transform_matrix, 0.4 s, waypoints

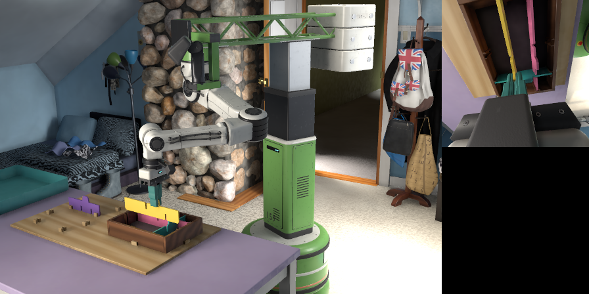R 647 254 874, 0 0 -100, -91 -41 0, 4. Base. Camera 1306 1829 1526, -48 -83 -27, -86 51 -3
matrix: 0.409 -0.913 -0.001 0.647 -0.913 -0.409 -0.002 0.254 0.002 0.002 -1.000 0.874; gripper: 0.004
base: 0.000 0.000 0.000

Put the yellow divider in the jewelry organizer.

matrix: 0.409 -0.913 0.001 0.647 -0.913 -0.409 -0.002 0.254 0.002 0.000 -1.000 0.849; gripper: 0.000
